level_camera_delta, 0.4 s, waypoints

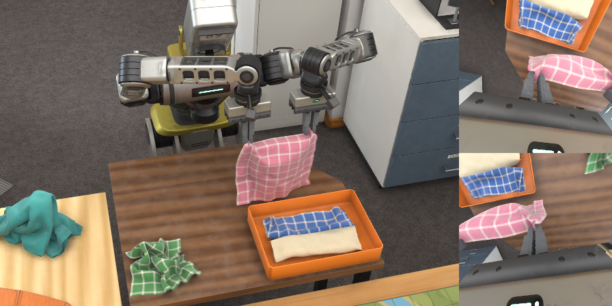R 71 1129 1301, 3 100 -8, -96 0 -28, 3. L 239 1130 1345, 1 100 -8, -96 -1 -27, 9. Base. Camera 2164, 1 67 74, 100 -2 0

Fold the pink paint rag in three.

R505472486497501500501 L506473487498500499499
